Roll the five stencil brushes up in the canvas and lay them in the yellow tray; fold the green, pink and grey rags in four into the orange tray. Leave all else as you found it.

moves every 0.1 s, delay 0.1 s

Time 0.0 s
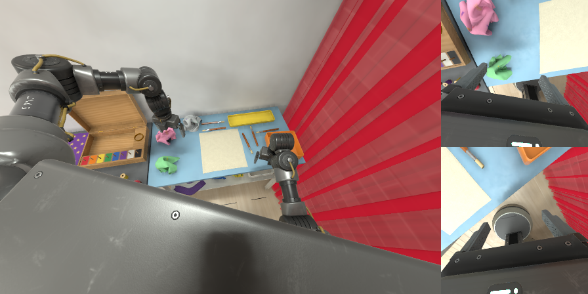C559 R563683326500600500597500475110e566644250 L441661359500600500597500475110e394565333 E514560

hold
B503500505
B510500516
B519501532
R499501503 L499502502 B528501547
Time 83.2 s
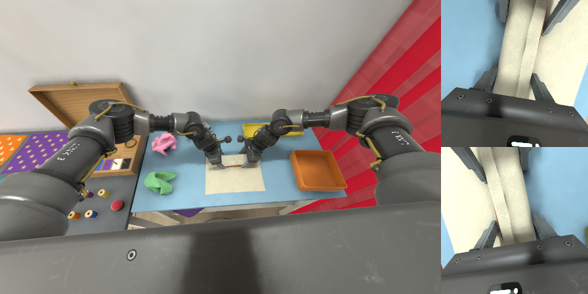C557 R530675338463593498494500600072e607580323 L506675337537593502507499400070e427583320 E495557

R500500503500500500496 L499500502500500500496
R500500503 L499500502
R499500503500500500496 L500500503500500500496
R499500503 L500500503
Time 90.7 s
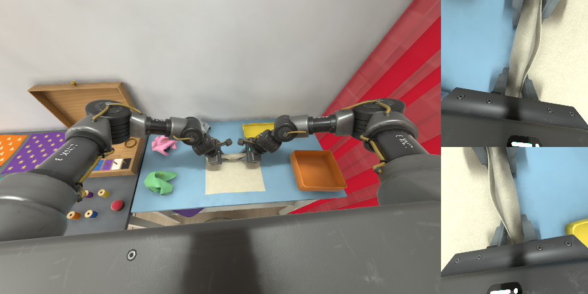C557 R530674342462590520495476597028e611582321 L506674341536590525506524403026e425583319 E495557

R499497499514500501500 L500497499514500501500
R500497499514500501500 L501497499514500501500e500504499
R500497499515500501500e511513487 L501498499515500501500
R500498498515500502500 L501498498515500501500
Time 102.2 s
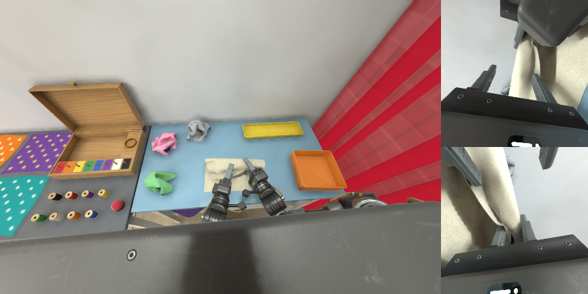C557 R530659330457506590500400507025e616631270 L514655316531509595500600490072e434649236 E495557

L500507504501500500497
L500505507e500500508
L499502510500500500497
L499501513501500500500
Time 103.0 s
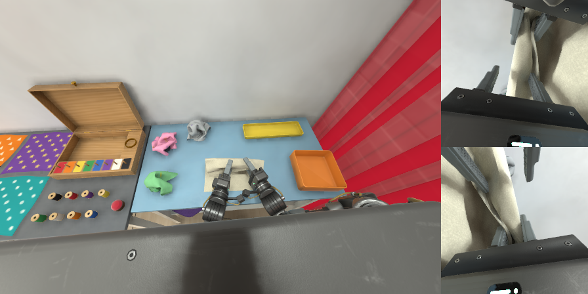C557 R530659330457506590500400507025e616631270 L514658324531507595501600493060e434649242 E495557

L499502511501500500497
L499502507
L499502504500500500497
hold
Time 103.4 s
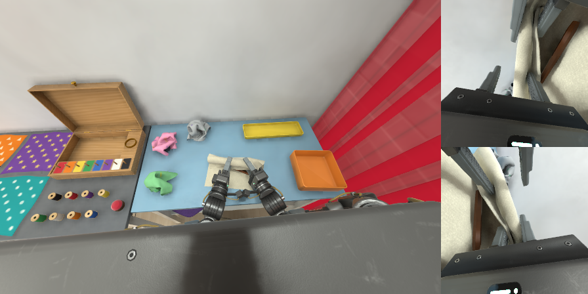C557 R530659330457506590500400507023e616631270 L513659328531506595501600493054e434648245 E495557

L500501500500500500497
hold
L500500499500500500497
L500499500
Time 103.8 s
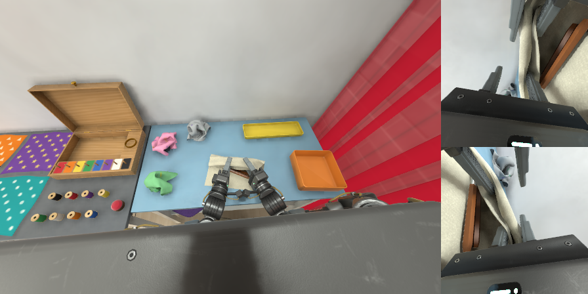C557 R530659330457506590500400507023e616631270 L513659328531506595501600493048e434648245 E495557

L500500500500500500497
hold
L500500500500500500497
hold
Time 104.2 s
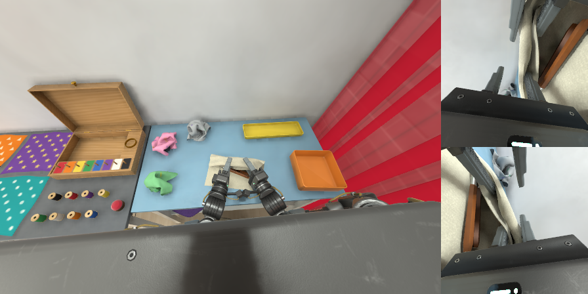C557 R530659330457506590500400507023e616631270 L513659328531506595501600493042e434648245 E495557

hold
hold
L500500500500500500494
L500502500
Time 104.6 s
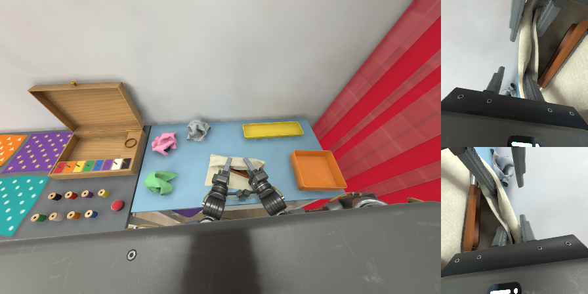C557 R530659330457506590500400507023e616631270 L513659328531506595501600493037e434648245 E495557

L500504500500500500493
L500505499
L500505499500500500493
L500506500
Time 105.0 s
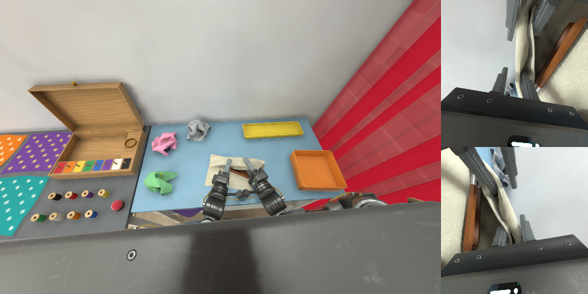C557 R530659330457506590500400507023e616631270 L513661328531506595501600493023e434648245 E495557

L500506500500500500493
L500504500
L500502500500500500494
hold
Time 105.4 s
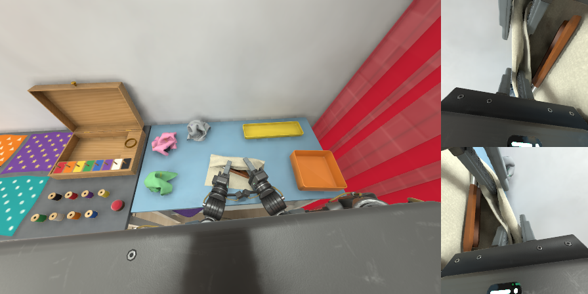C557 R530659330457506590500400507023e616631270 L513663328531506595501600493009e434648244 E495557

L500501500500500500497
hold
L500500500500500500497
hold
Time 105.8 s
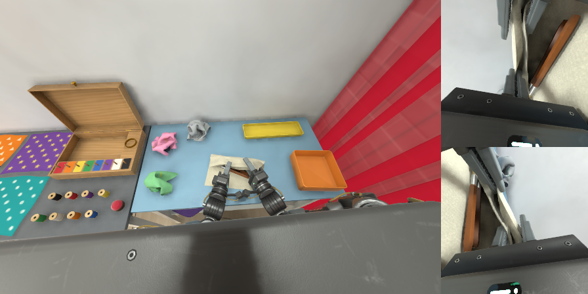C557 R530659330457506590500400507023e616631270 L513663328531506595501600493002e435648244 E495557

hold
L500500500500500500504
Le498499507
Le497497517
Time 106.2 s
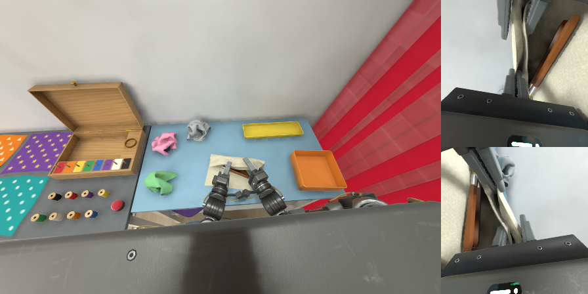C557 R530659330457506590500400507023e616631270 L514663328531506595501600493003e435648244 E495557

Le497495525
Le498494527
Le500493527
Le501492526
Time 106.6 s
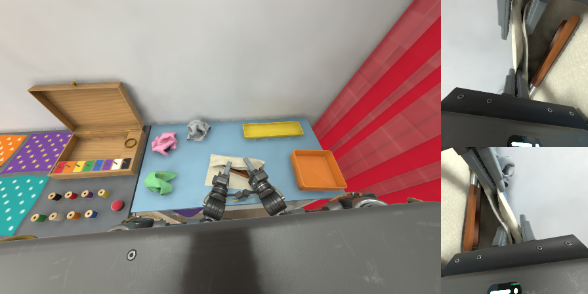C557 R530659330457506590500400507023e616631270 L514663328531506595501600493003e433646253 E495557

R500500500 L500500500499500500500
R500501501498500500500e502500496 L500500501
R500503502496500500500e504499495 L499499503496500500500e497498507
R500504503493500500500e505498498 L500498505493501499500
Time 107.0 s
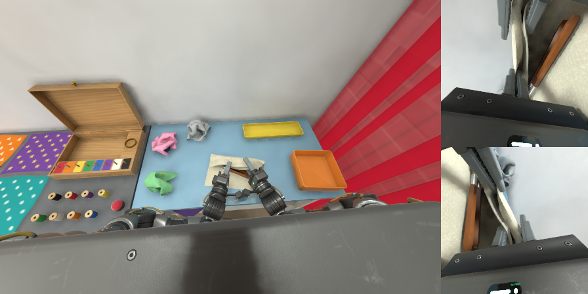C557 R531659330457508590500400509023e616631269 L513663329531508595501600492003e434645260 E495557

R499505506490500499500e506495503 L500499507489501499500
R499507508487500499500e506493508 L499499508487501499500
R499508508486500499500e506491512 L499498509486501499500
R500509507486500499500 L499499508487501499500
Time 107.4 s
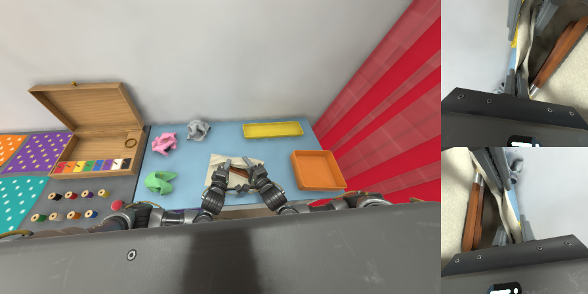C557 R530662333457522588499403524023e618629270 L513663332533522592502597476003e431643264 E495557

R499508507486499499500 L500498509487501499500
R499509507486499499500 L500499508486502499500
R500508507486500499500 L499499508485501499500
R499507506486500499500 L498499508485501499500
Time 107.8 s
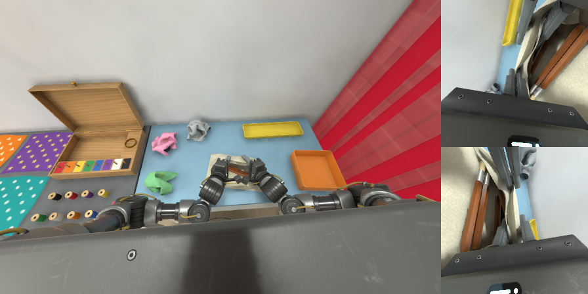C557 R530666336457540581497410543023e621625276 L513662335535539585503590457003e427640270 E495557

R499506505486500499500 L499499508486501499500
R500506504486500499500 L499500507486501499500
R500505504486499499500 L499500506486500499500
R499505504485499499500 L499499506486500499500
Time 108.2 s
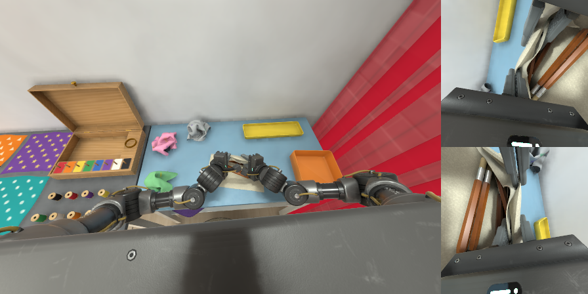C557 R530669338458556572496420560023e623619283 L513662339536555575504579439003e423637275 E495557

R500505504485500499500 L499499506486500499500
R499505504486500499500e501474528 L498499506486501499500
R499506504486499499500 L498500505486501499500
R500507504485499499500 L498501505486500499500
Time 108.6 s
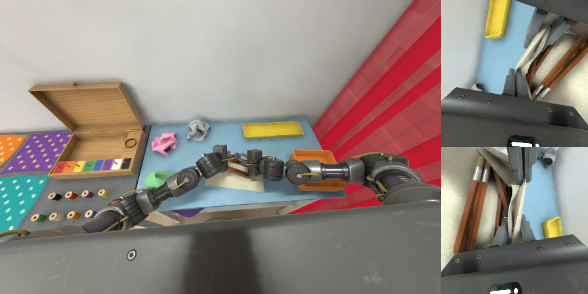C557 R530670340459569559496434575022e625609294 L512661341537569562505566425003e425640270 E495557

R500507502486499499500 L499500506488500500500
R500507501488500499500 L499500505490500500500e549503487
R499507500492500499500 L498500503493500500500e535500494
R499506499495499499500 L499500501496500500500
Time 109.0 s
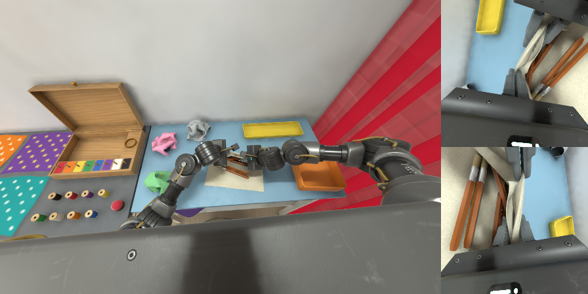C557 R530671342460579547495447585022e623601303 L512662343538578550506552415003e446644260 E495557

L499500501
hold
hold
hold
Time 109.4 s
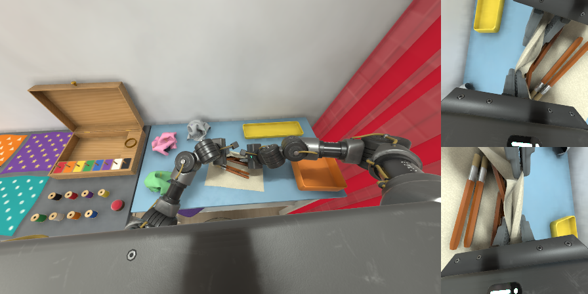C557 R530671342460580545495449586022e622600305 L511662343538579549506550414003e451644259 E495557

hold
hold
L500499501
hold
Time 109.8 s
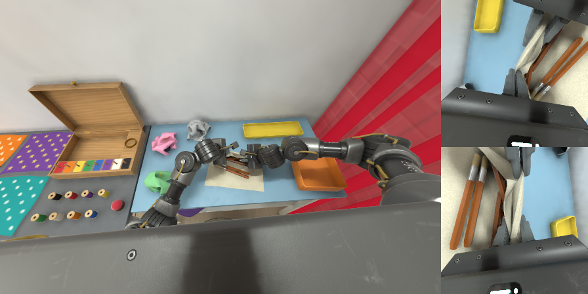C557 R530671342460580545495449586022e622600305 L511662343538579549506550414003e451644259 E495557

hold
hold
hold
hold
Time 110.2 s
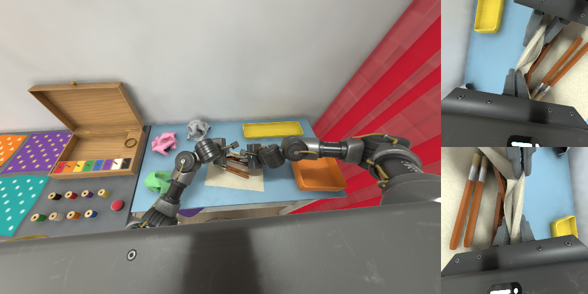C557 R530671342460580545495449586022e622600305 L511661344538579549506550414003e451644260 E495557

hold
hold
hold
hold
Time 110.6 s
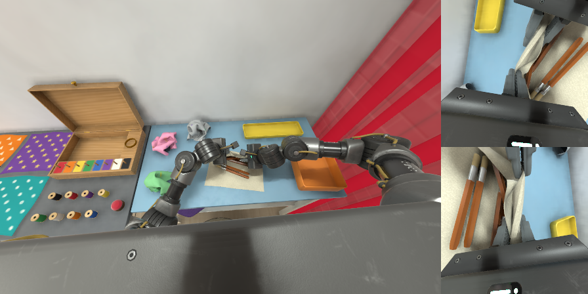C557 R530671342460580545495449586022e622600305 L511661344538579549506550414003e451644260 E495557

hold
hold
hold
hold
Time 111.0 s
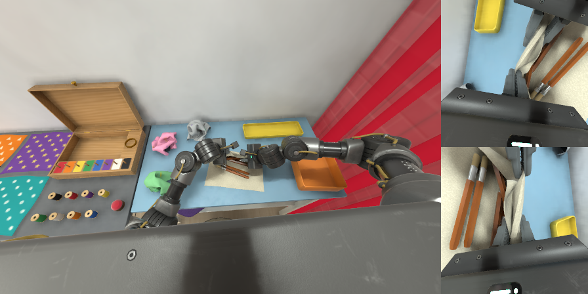C557 R530671342460580545495449586022e622600305 L511661344538579549506550414003e451644260 E495557

hold
hold
hold
hold
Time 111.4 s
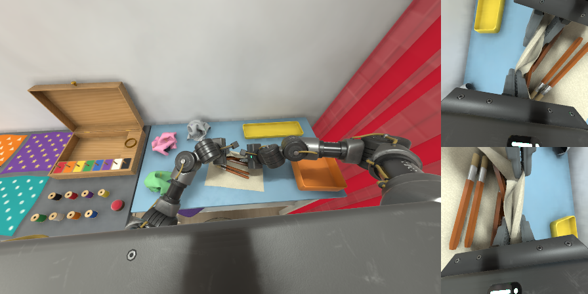C557 R530671342460580545495449586022e622600305 L511661344538579549506550414003e451644259 E495557

hold
hold
hold
hold
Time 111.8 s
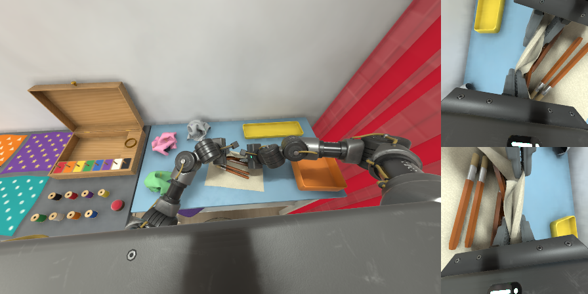C557 R530671342460580545495449586022e622600305 L511661344538579549506550414003e451644260 E495557

R498504498499500500504
R498503498499500500514
R498499498
R499497497499499500527
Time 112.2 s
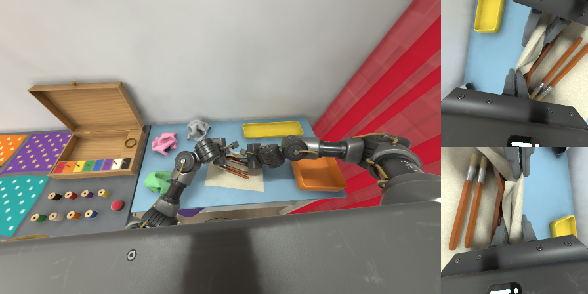C557 R530670342460580545495449586033e622600305 L511661344538579549506550414003e451644259 E495557

R499495498
R501494497499499500509
R503489495
R505484492
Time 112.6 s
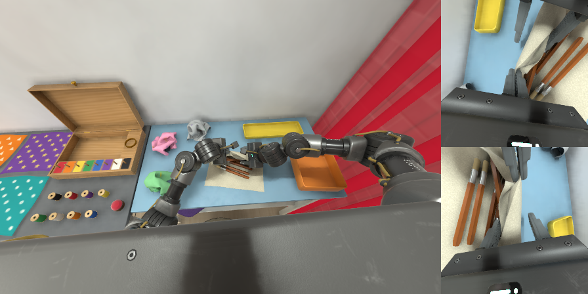C557 R530667341460580544494450586057e622598305 L511661344538579549506550414003e451644259 E495557

R507482490
R508482490500500500503
R510483490499500499500
R509485491498500499500
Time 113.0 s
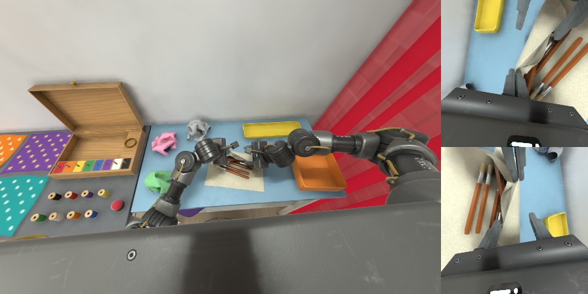C557 R534660337460580544494450587060e626593305 L511661344538579549506550414003e451644259 E495557

R506490495498500499500 Le495497507
L500500500e487495516
Le483493521
Le483492522
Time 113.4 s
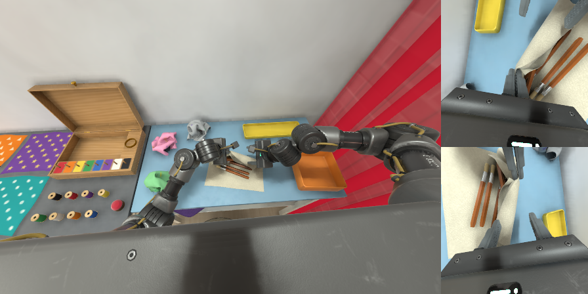C557 R536657335461582542494452587060e628589306 L511661344537579549506551414003e448643263 E495557

Le477489529
R501500499 Le478488528
R504497497495501498500 Le489492516
R510493494490502495500 L500501501499501500500
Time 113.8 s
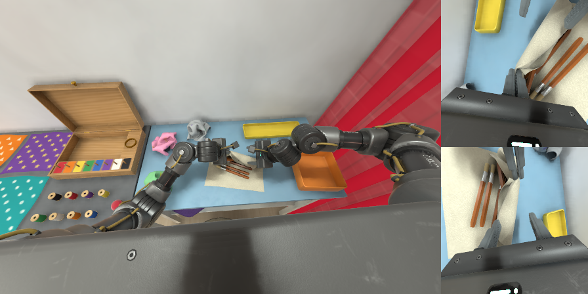C557 R536657335461582541494453588060e628589306 L511661344537579549506551414003e439640272 E495557

R514490493487502493500 L500500503
R516490493486503493500e490471519 L500499506499500500500
R513492495489502494500e492477514 L501499510498500500500
R509495497493501496500e494486508 L502499513497500500500
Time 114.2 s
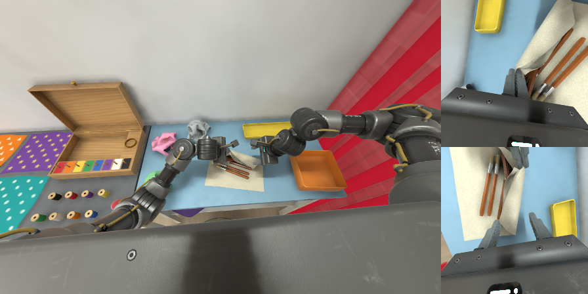C557 R542653332470591527494469595060e624580313 L512661345538580547505549413003e439638275 E495557

R505498498496501497500e496492506 L503499516497500500500
L504499517497500500500e505488519
L502499518497500500500
L501499516497499500500
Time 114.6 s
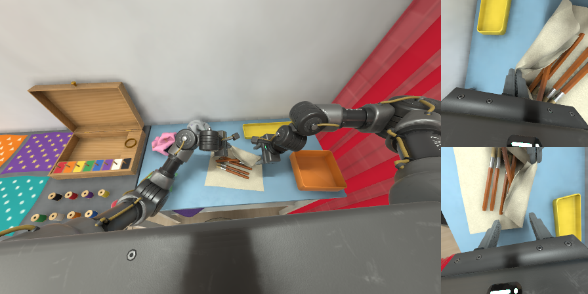C557 R544652332473593523494474596060e622575316 L513661352538582544505545411003e443635281 E495557

L501499512
L501499508499500500500
L500499504
L500499503
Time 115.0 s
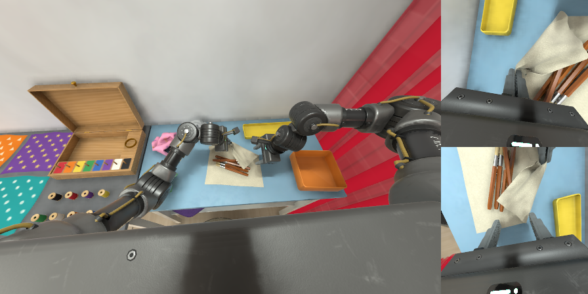C557 R544652332473593523494474596060e622575316 L513661357538583541506543410003e444631286 E495557

hold
hold
hold
hold
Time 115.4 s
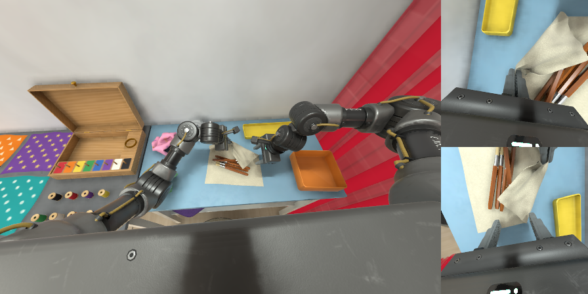C557 R544652332473593523494474596060e622575316 L513661358538583542506543410003e445631286 E495557

hold
L500500499
hold
hold
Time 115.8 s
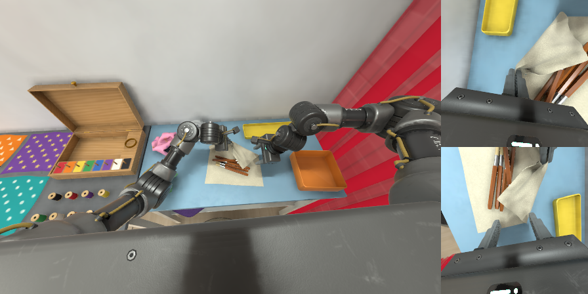C557 R544652332473593523494474596060e622575316 L513661357538583542506543410003e445631286 E495557

hold
hold
hold
hold
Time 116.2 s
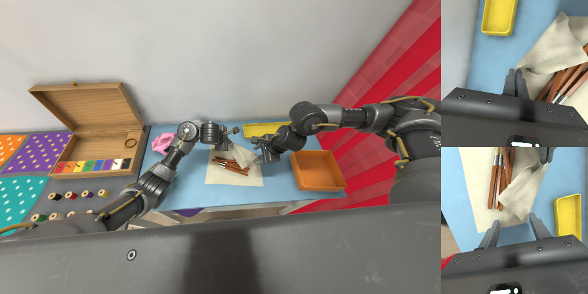C557 R544652332473593523494474596060e622575316 L513661357538583542506543410003e445631286 E495557

hold
hold
hold
hold
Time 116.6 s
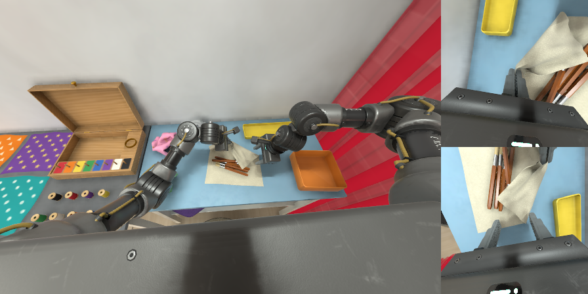C557 R544652332473593523494474596060e622575316 L513661357538583542506543410003e445631286 E495557

hold
hold
hold
hold
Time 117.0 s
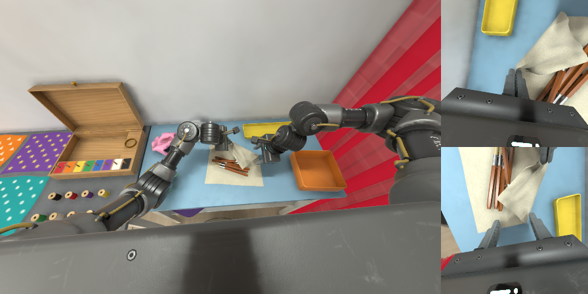C557 R544652332473593523494474596060e622575316 L513661357538583542506543410003e445631286 E495557

hold
hold
hold
hold
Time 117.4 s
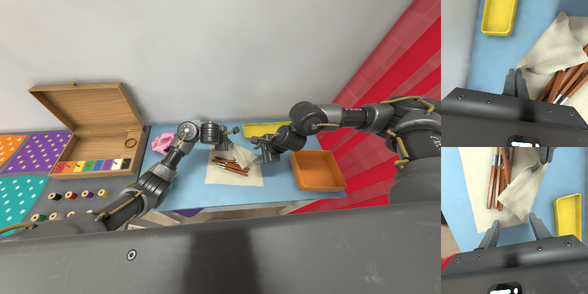C557 R544652332473593523494474596060e622575316 L513661357538583542506543410003e445631286 E495557

hold
hold
hold
hold
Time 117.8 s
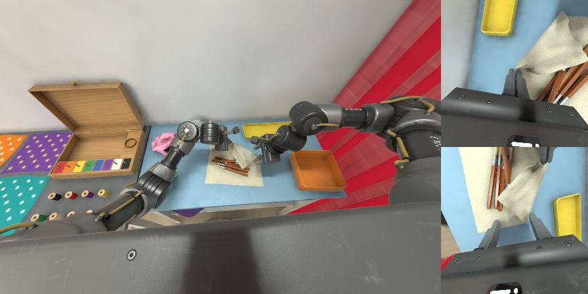C557 R544652332473593523494474596060e622575316 L513661357538583542506543410003e445631286 E495557

hold
hold
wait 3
R496502498500500500496 L500500500499500500500
R492504495501501500500
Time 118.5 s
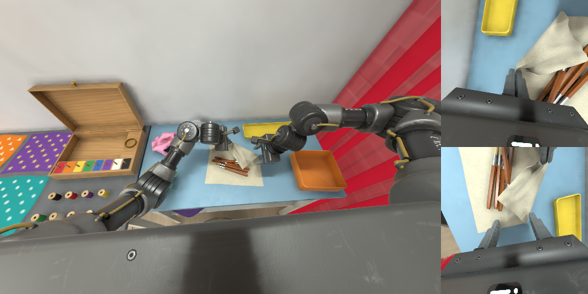C557 R544652332473593523494474596060e622575316 L513661357538583542506543410003e445631286 E495557

R484509489501502500500 L499501502498500500500
R477513484502503500500 L499501503497501499500
R472516480502504499497 L500502505496501499500
R471517479502505499500 L500503507494501500500
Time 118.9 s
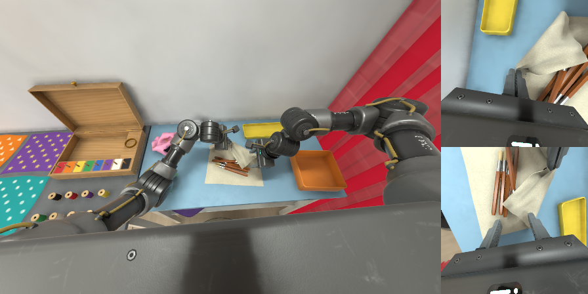C557 R537656328474593525496473596056e615580319 L513661358539584539505540409003e446630287 E495557

R470517480502504500497e450509519 L499504509492501500500
R473517481502504500500e449506517 L500504509491501500500
R479518486502503499497e460511511 L500504508491501500500
R485520491501502499500 L500503507493501500500
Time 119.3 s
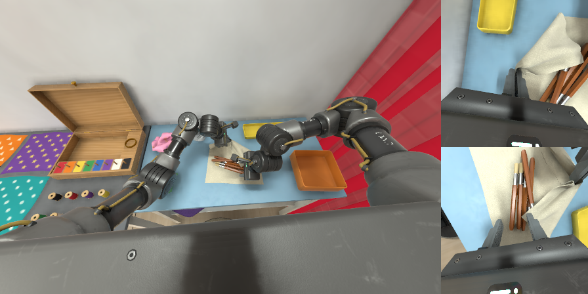C557 R525663319476592530502470595050e595585327 L513663361540587529504530405003e450624293 E495557

R491521495500501500497 L500502506495501500500
R495520499500500500500 L500501504496501500500
R498517503500500500497 L500500502
R498512507 L500500501499500500500
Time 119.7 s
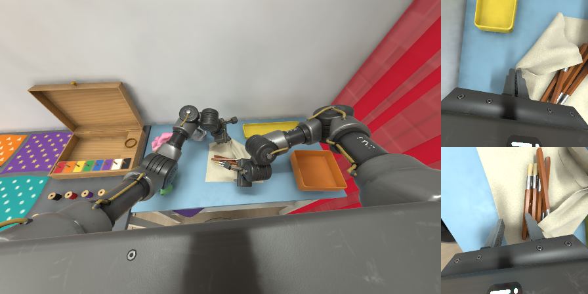C557 R521672317477592531504469595044e590593325 L513664364540589521503522402003e451619299 E495557

R499506510500500500497
R501503513
R501503515500500500497
R502503517
